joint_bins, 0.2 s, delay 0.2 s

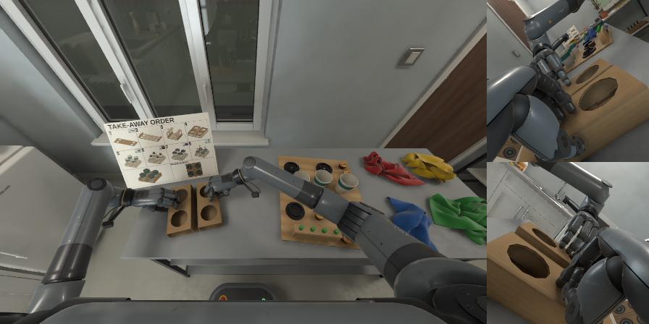R joints 39 24 -54 85 106 -52 -71, 458 129 52, -11 48 -87, -19 85 49, 0, tips 23 44 81, 24 50 125, 6 44 75, -13 40 67. L joints -8 32 13 101 97 -90 -80, 417 287 50, 9 -45 -89, -19 87 -46, 33, tips 17 -21 124, 26 -69 124, 6 -71 124, -14 -65 121. Torso joints 741. Base. Head 0 49. Camera 125 -2 654, 66 0 -75, 0 -100 0

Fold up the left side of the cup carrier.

128 128 128 128 128 128 128 0 128 128 128 128 128 128 128 128 128 128 128 128 128 128 127 127 127 128 127 84 128 128 128 128 128 128 128 128 128 128 128 128 128 128 128 128 128 128
